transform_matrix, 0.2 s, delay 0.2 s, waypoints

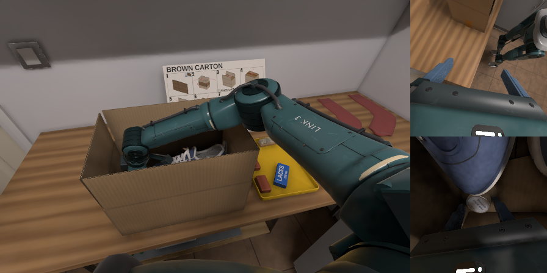R 546 25 32, 32 16 -94, -94 18 -29, 64. L 400 393 315, 1 -58 -81, -100 0 -1, 110. Base. Head -23 42. Camera 106 -33 546, 68 -29 -67, -39 -92 0
right matrix: -0.128 -0.940 0.317 0.546 -0.971 0.184 0.155 0.025 -0.204 -0.288 -0.936 0.032; gripper: 0.064
left matrix: -0.006 -1.000 0.010 0.400 -0.815 -0.001 -0.579 0.393 0.579 -0.011 -0.815 0.315; gripper: 0.110
base: 0.000 0.000 0.000
head: -0.402 0.733

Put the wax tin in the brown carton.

right matrix: -0.128 -0.940 0.316 0.539 -0.970 0.185 0.155 0.023 -0.204 -0.287 -0.936 0.062
left matrix: 0.008 -1.000 0.010 0.400 -0.820 -0.012 -0.572 0.393 0.572 -0.004 -0.820 0.315
